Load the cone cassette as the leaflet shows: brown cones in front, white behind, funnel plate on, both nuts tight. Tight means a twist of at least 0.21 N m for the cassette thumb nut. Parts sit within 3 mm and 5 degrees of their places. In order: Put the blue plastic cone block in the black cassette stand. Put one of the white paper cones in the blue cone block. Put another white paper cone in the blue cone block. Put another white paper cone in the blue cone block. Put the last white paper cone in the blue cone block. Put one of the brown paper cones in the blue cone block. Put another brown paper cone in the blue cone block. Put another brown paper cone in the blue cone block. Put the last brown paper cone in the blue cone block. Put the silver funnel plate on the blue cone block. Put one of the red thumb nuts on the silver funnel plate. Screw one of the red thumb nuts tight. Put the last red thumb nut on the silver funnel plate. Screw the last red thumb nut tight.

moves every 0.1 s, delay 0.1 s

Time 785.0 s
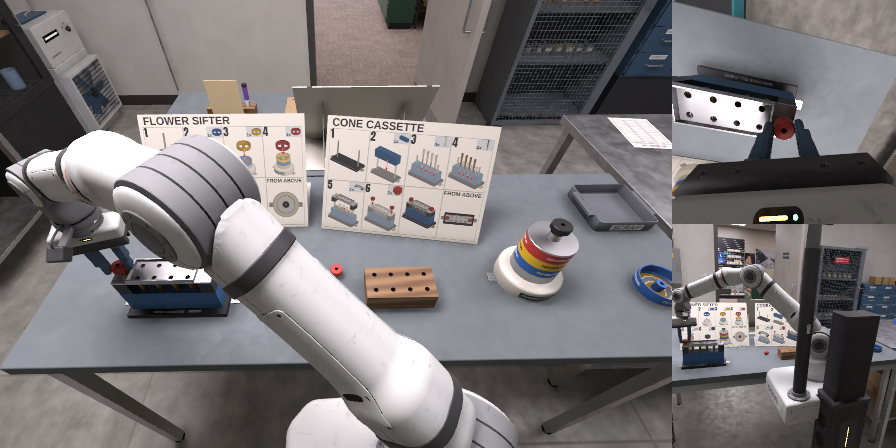C547 R393634350499600501401499488029e472548308

R500501500500553500500
R500501500500552500500
R500501500500544500500
R500501500500534500500
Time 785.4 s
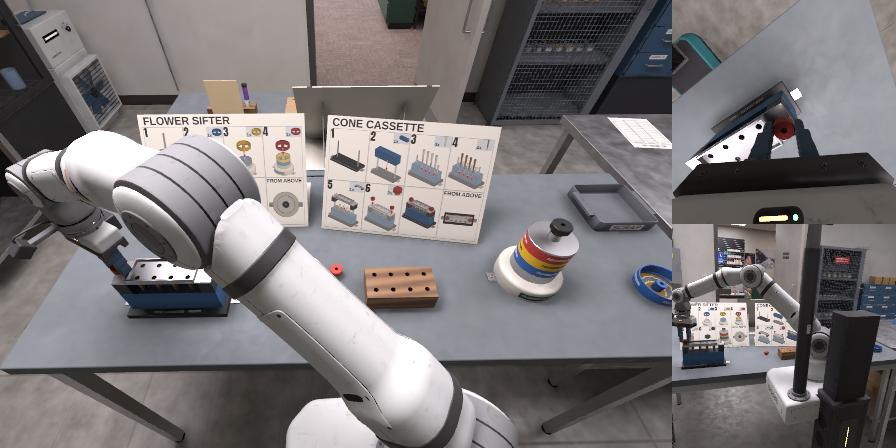C547 R393634350499600501420499560029e472548308

R500501500500530500500
R500500500500527500500
R500500500500517500500
R500500500500507500500
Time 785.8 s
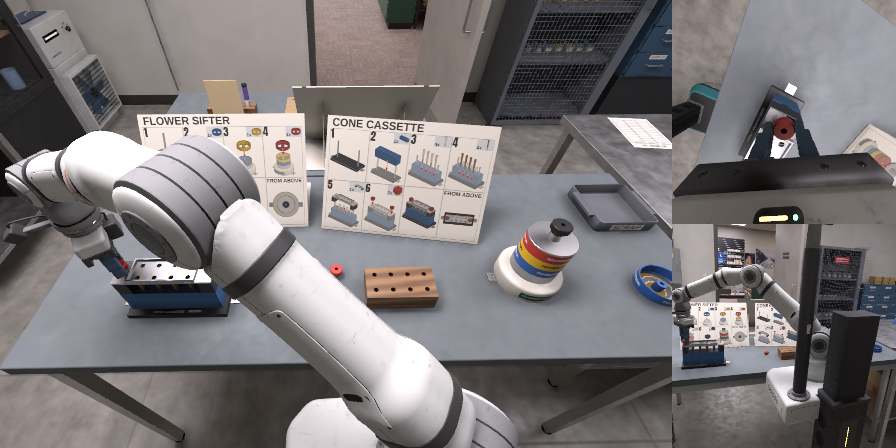C547 R394634350499600501450499587029e472548308

hold
hold
R500500500500501500520
hold
hold
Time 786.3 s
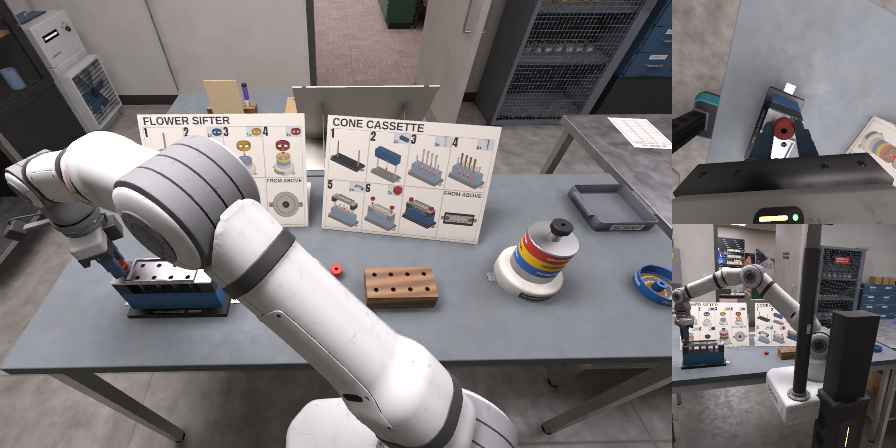C547 R393634350499600501452499588029e472548308

hold
R500500500500500500500
hold
R500499500
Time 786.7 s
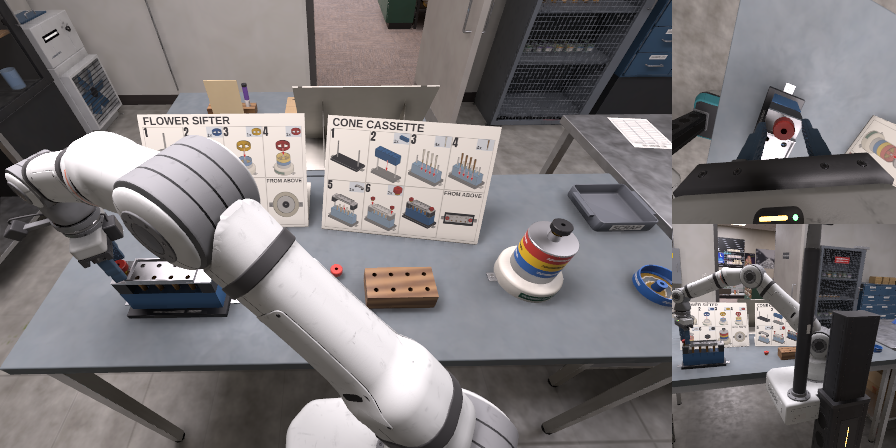C547 R393634350499600501452499588049e472548308

R500493500
R501486500
R504475500500499500500
R510469501500497500500
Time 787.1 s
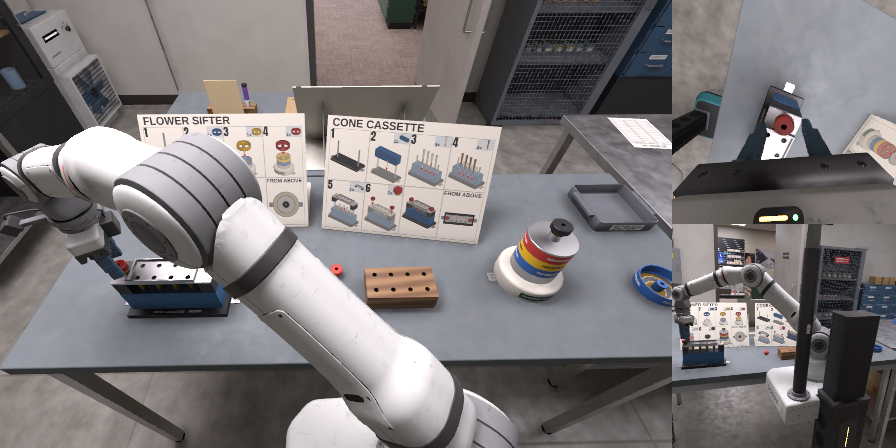C547 R394629350500600501452499588049e473546307

R522475504500494500500
R535486506500490500500
R545497508500487500500
R550504508500486500500
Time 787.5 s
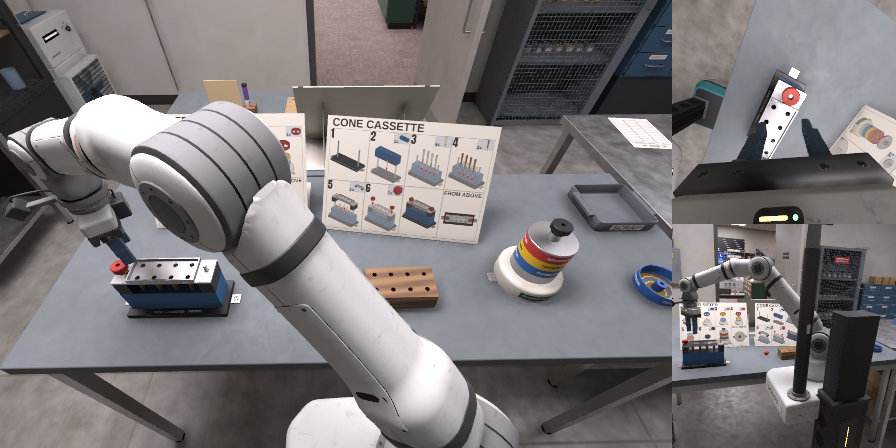C547 R407622353499600501441499580049e483537306

R552508509500486500500
R552508509500485499500
R553507509500485499500
R553507508500485500500
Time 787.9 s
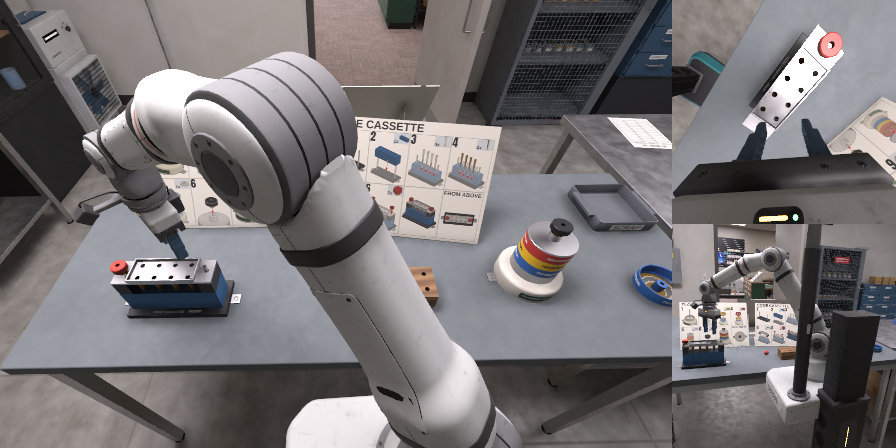C547 R429626357499600501425499566049e496528305

R552508508500485500500
R552508509500485499500
R552508509500485499500
R552507509500485499500
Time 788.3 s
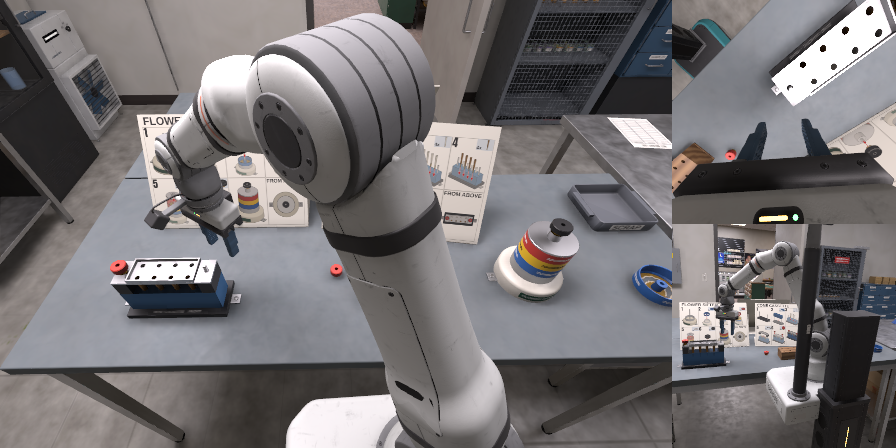C547 R452629361499600501412499547049e508523303

R553507508500485499500
R552508509500485500500
R552508509500486500500
R552508509500486499500
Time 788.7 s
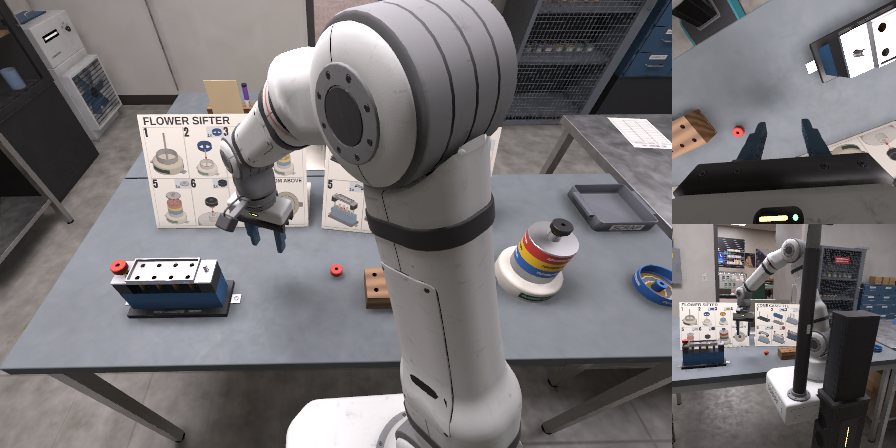C547 R476633365499600501403499525049e517519303

R552508508500485499500
R551511508500485499500
R548519508500486499500
R542528507500488499500
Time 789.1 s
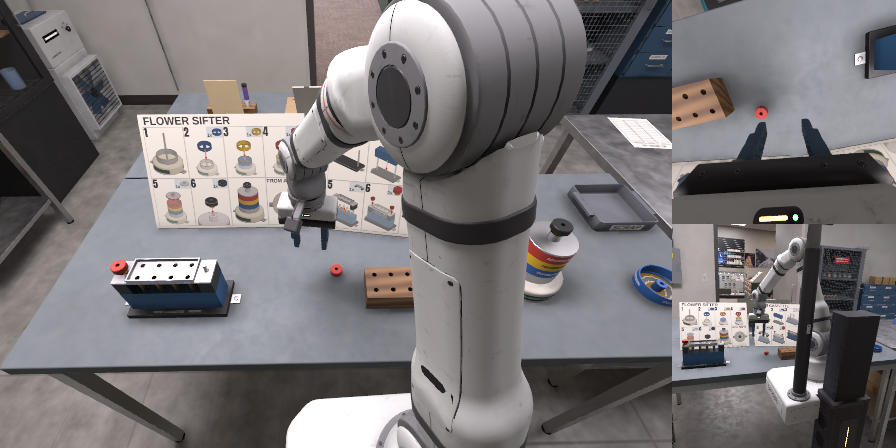C547 R497640369500600501400500504049e524519305

R529536506500492500500
R517539503500495500500
R508532501
R503520500501499499500
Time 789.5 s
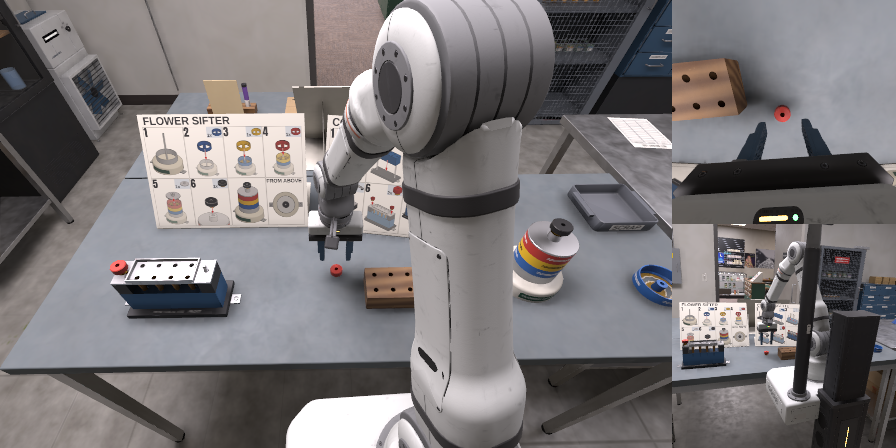C547 R504653370499600500400499498049e524523314

R501509500
hold
hold
hold
R499503499
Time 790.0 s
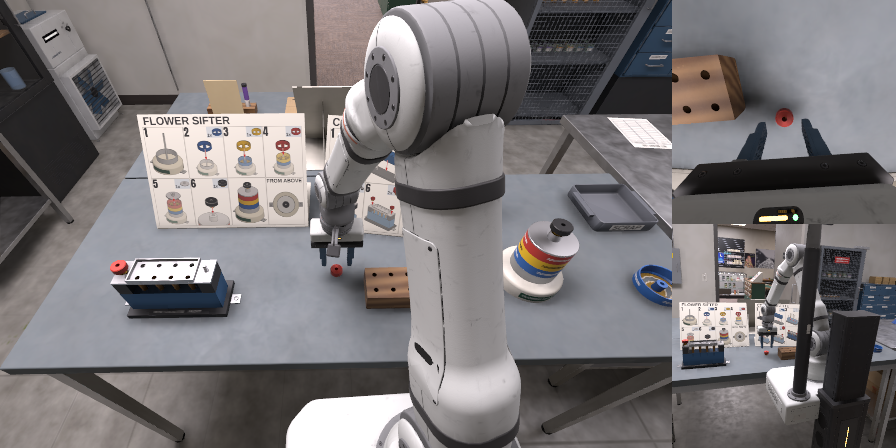C547 R504655370500600501400500497049e524524316

R499509500
R500515500
R500519500
R500517500
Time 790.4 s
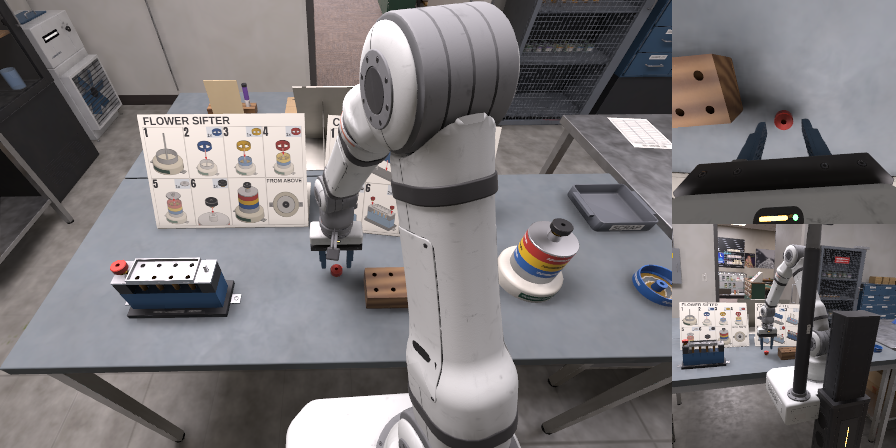C547 R504661370500600501400500497049e522526320

R500512500
R500505500
hold
R500500500
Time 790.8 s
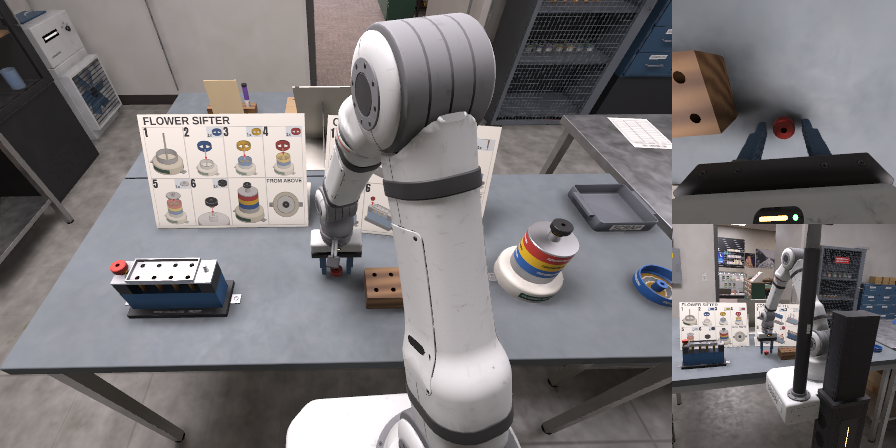C547 R504664370500600501400500497049e521528322

R500500500500500500469
hold
hold
hold
hold
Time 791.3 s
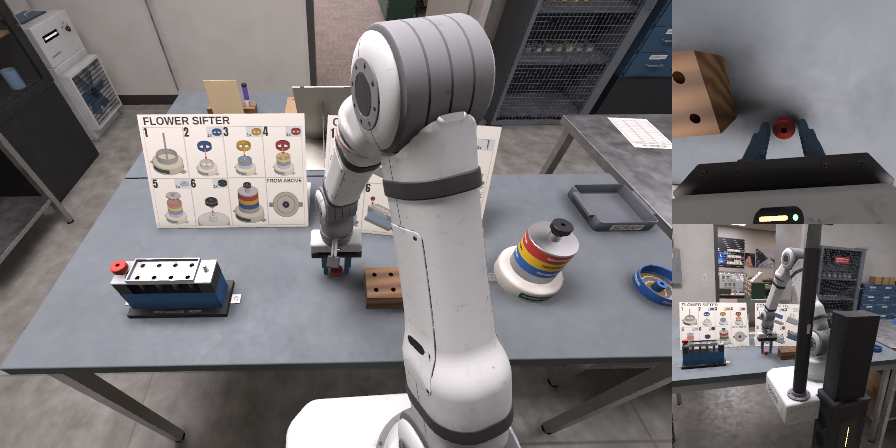C547 R504664370500600501400500497030e521528322

hold
hold
hold
R500494500
R500487500
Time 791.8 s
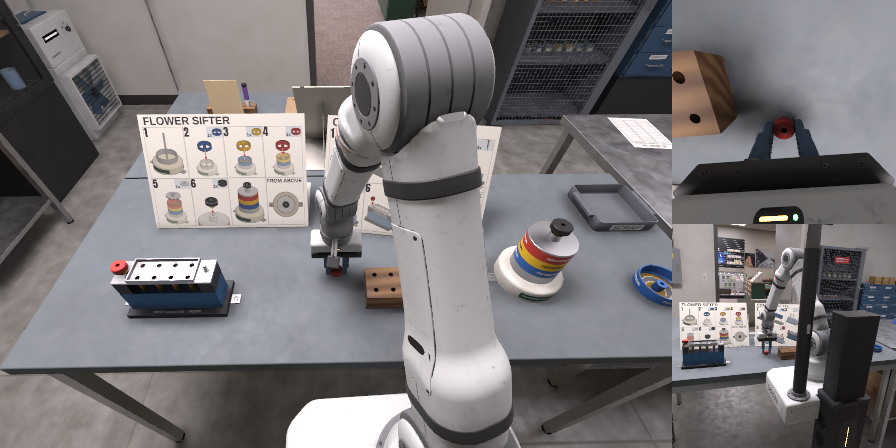C547 R504663370500600501400500497029e521527321

R497478499500499500500
R493474498500497500500
R481476495500493500500
R470480492500489500500
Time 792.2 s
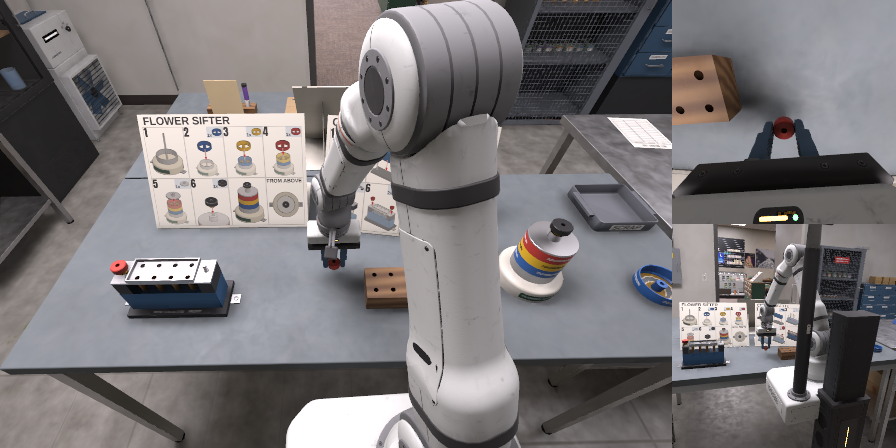C547 R500654369500600501400500492029e522523314

R460480489500486500500
R455479488499485500500
R454478487499484500500
R454479488500483501500
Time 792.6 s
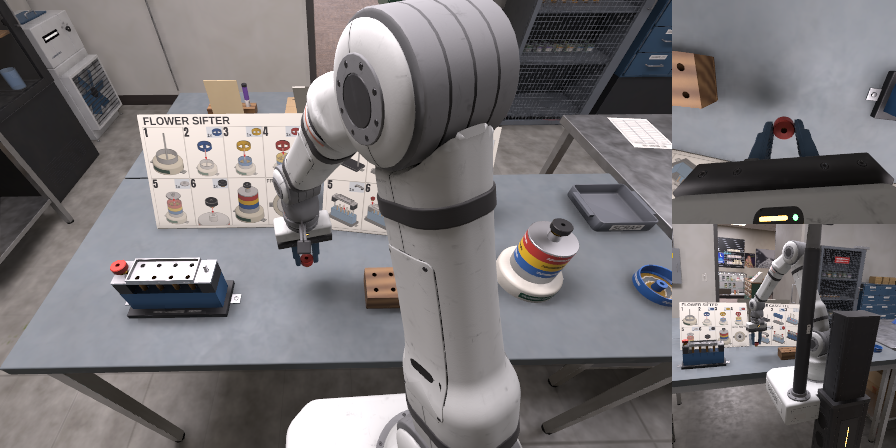C547 R482645364501600501404501471029e517521308

R454478488500483501500
R453478487500484501500
R453478487500484500500
R453478488499484500500
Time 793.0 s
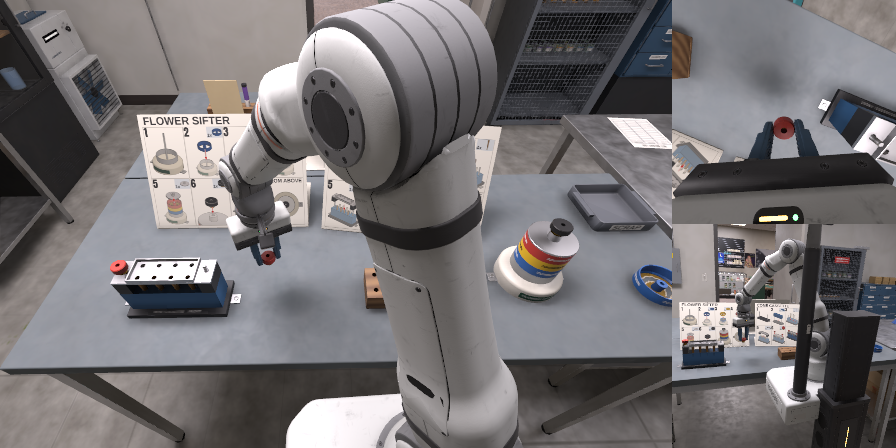C547 R462636358500600501414501449029e511521303

R454478488499483500500
R455479488500484501500
R458481489500485501500
R464484490500487501500
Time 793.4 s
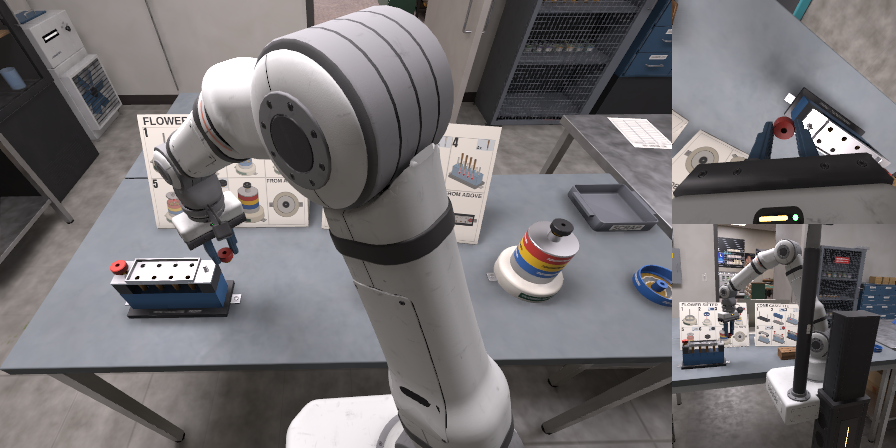C547 R444627353500600501428501430029e505522301

R476495494500492500500
R487505496500496500500
R495511499
R499511500
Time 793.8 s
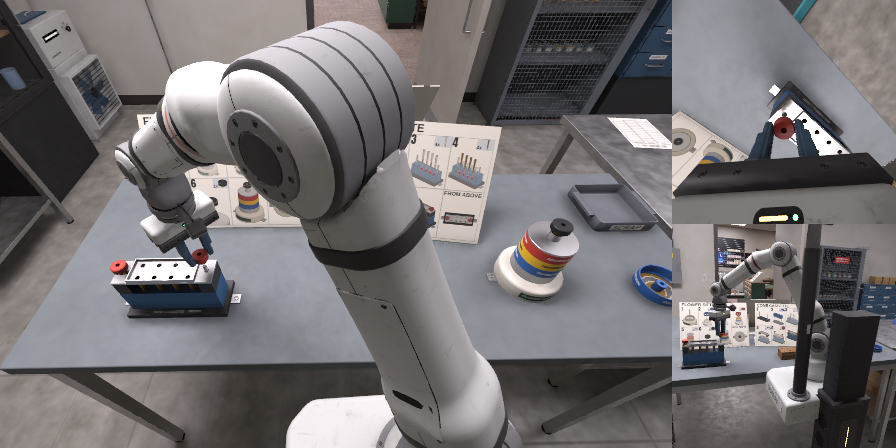C547 R436627351500600501434501425029e501524301

R501507500
hold
hold
R500500500
R500502500
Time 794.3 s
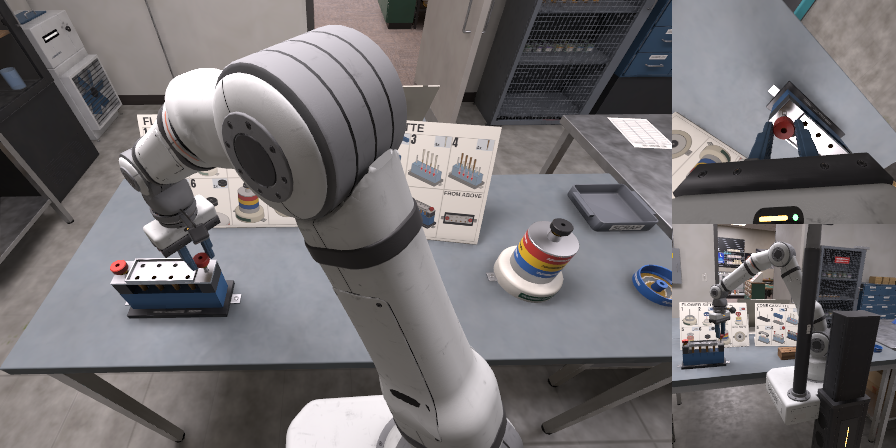C547 R437629351499600501434501425029e500525301

R500504500
R500505500
R500506500
R500506500500499500500
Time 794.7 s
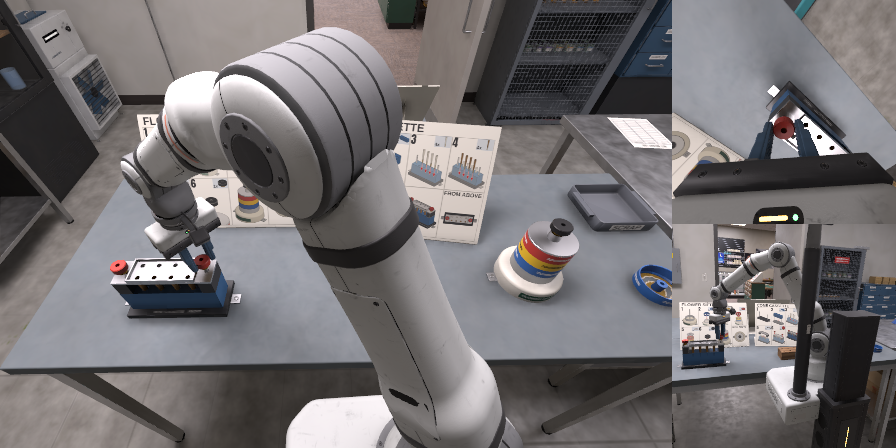C547 R437631351500600501434501425029e500525302

R500505500
R500504500
R500504500
R500500500
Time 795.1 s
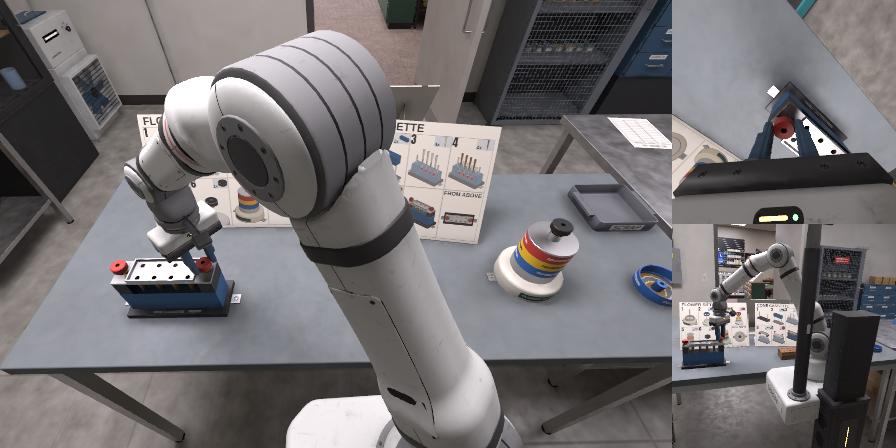C547 R437633352500600501435500424029e499526303

hold
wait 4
R500500500500523500500
R500500500500546500500
R500500500500556500500
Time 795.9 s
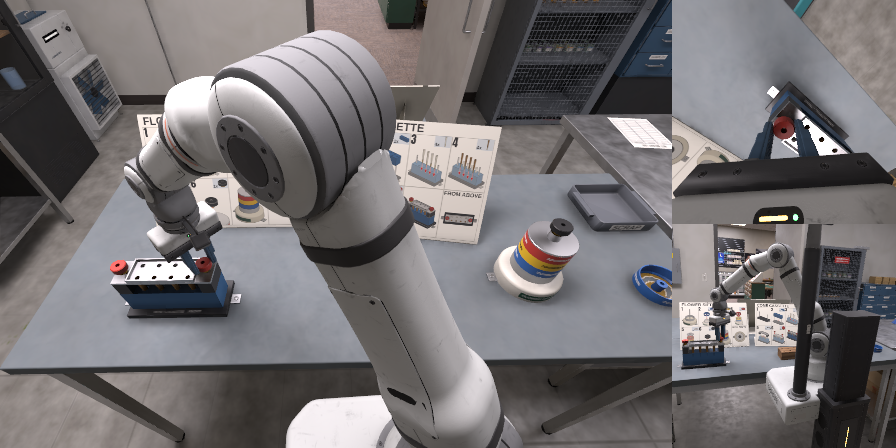C547 R437633351500600501420500440029e499526303

R500500500500556500500
R500500500500556500500
R500500500500556500500
R500500500500557500500
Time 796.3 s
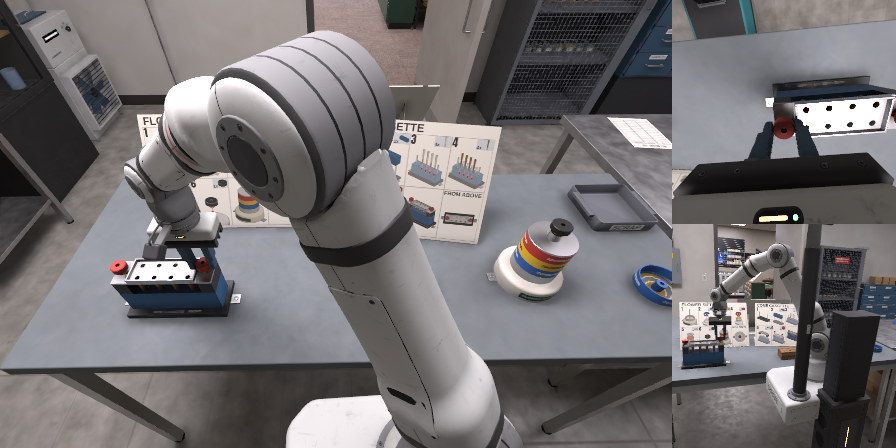C547 R437633352500600501402500518029e499526303

R500500500500557500500
R500500500500556500500
R500500500500556500500
R500500500500556500500
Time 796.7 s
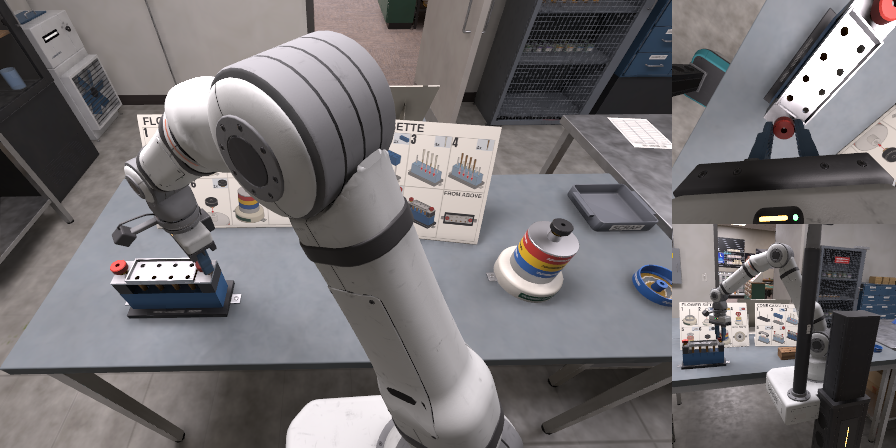C547 R437633352500600501446499584029e499526303

R500500500500557500500
R500500500500557500500
R500500500500553500500
R500500500500533500500
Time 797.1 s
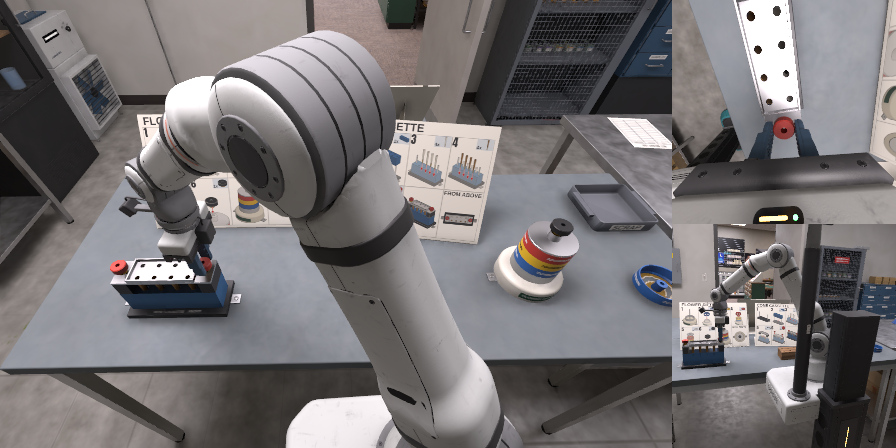C547 R437633351499600501533500594029e499526303

R500500500500513500500
hold
hold
R500500500500500500510
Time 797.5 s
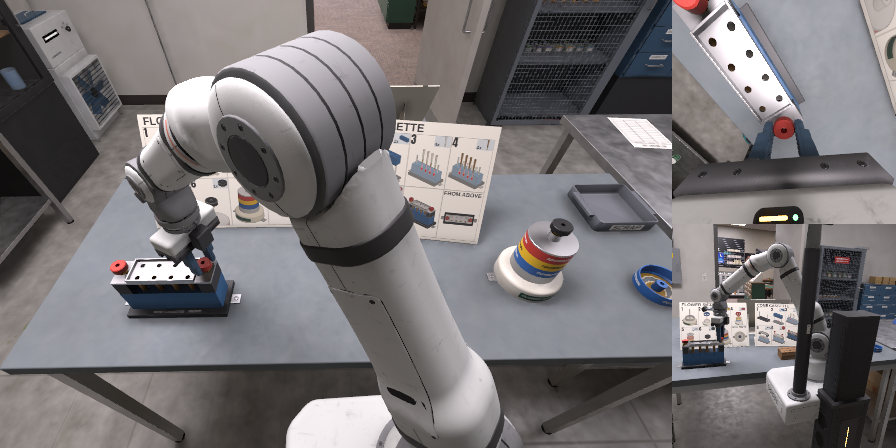C547 R437633351499600501544500590029e499526303

hold
hold
hold
R500500500500496500500
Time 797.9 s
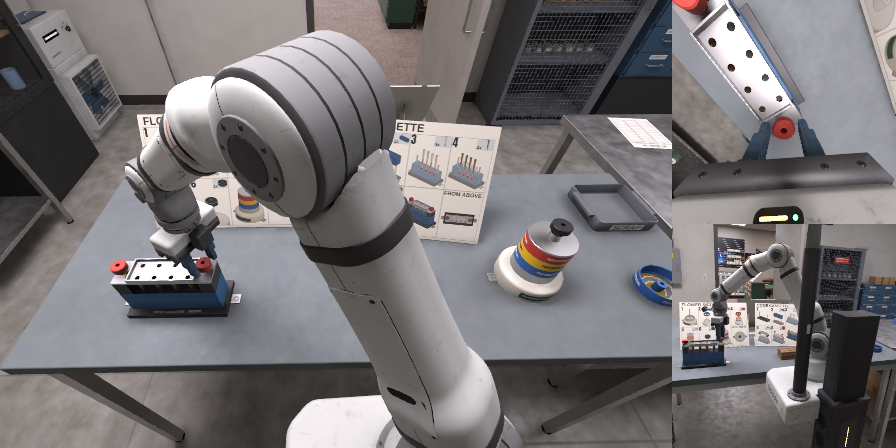C547 R437633351499600501544500590039e499526303

R500500500500478500500
R500500500500459500500
R500499500500449500500
R500499500500447500500
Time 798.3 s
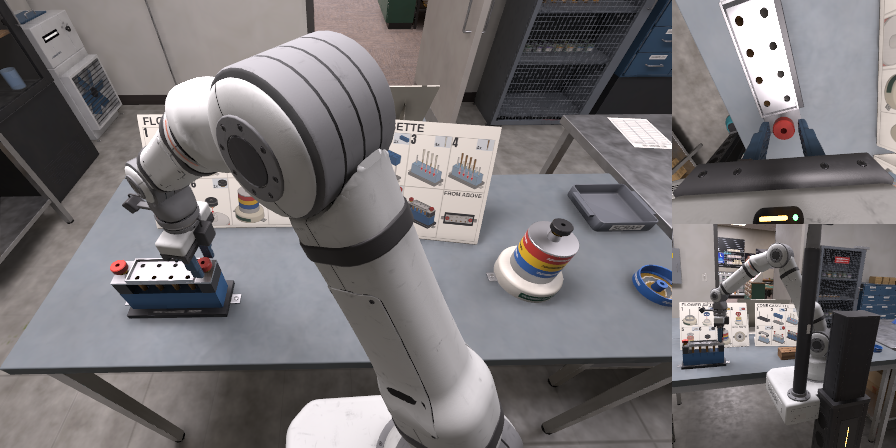C547 R437633352500600501496499600039e499526303

R500500500500446500500
R500500500500446500500
R500500500500446500500
R500500500500447500500
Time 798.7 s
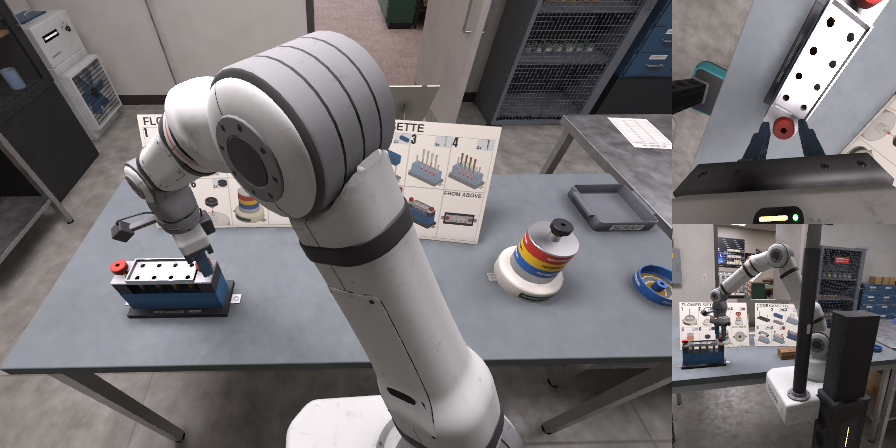C547 R437633352500600501426499568039e499526303

R500500499500447500500
R500500499500446500500
R500499500500446500500
R500499500500447500500
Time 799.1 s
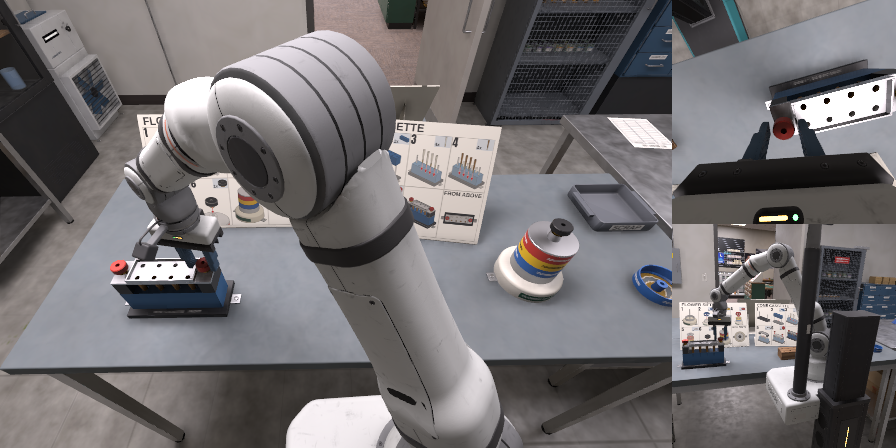C547 R436633351499600501401500486039e499526303

R500500500500447500500
R500500500500447500500
R500500500500446500500
R500500500500446500500
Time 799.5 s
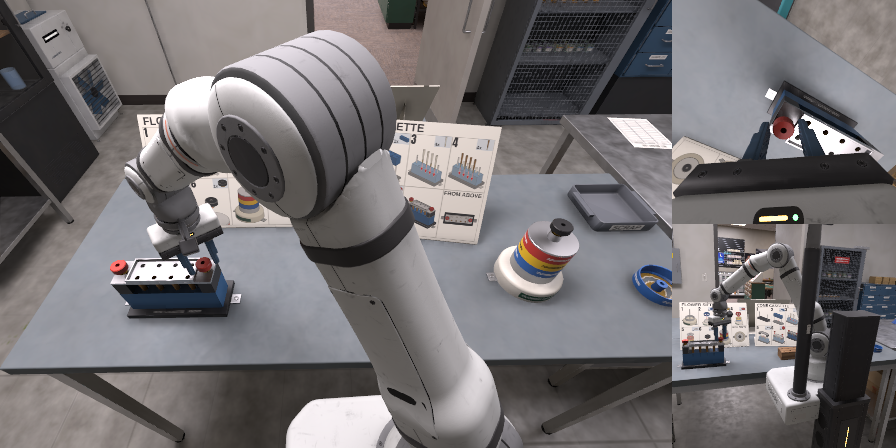C547 R436633351499600501432500427039e499526303

R501500500500447500500
R501500500500447499500
R500500500500446500500
R499500500500446500500
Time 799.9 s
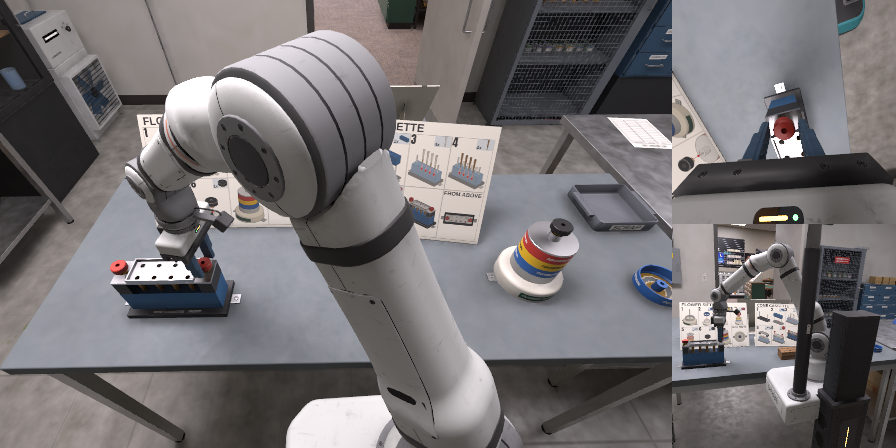C547 R437633351499600501503501400039e499526303

R500499500500447500500
R500499500500447500500
R500500500500447500500
R500500500500446500500
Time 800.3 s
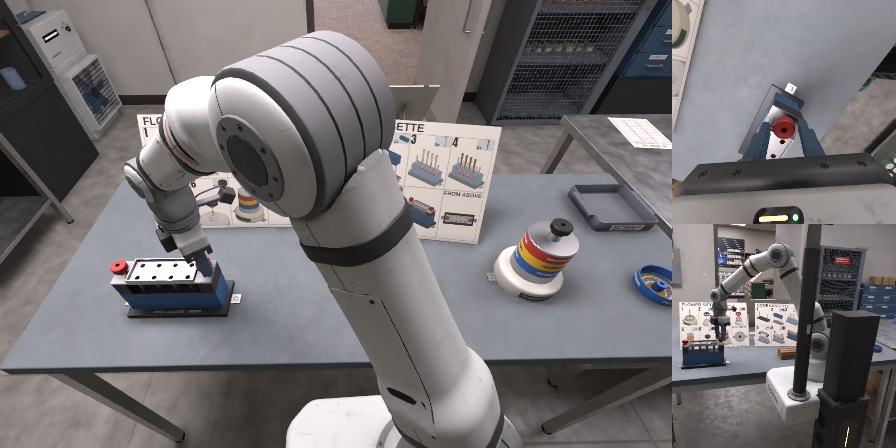C547 R436633352500600500572501431039e499526303

R500500500500446500500
R500500500500447500500
R500500500500447500500
R500500500500446501500
